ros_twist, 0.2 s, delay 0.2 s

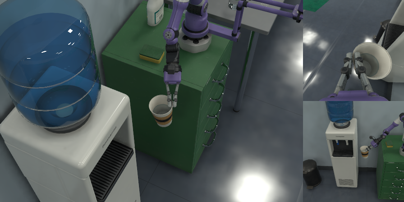R 428 91 193, 76 36 -54, 42 -91 -1, 4. Camera 1262 459 1432, -52 -29 -80, -45 89 -2

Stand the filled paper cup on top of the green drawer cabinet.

twist: {linear: {x: -0.167, y: -0.017, z: 0.065}, angular: {x: -0.08, y: -0.25, z: 0.88}}
gripper: {position: 0.000}
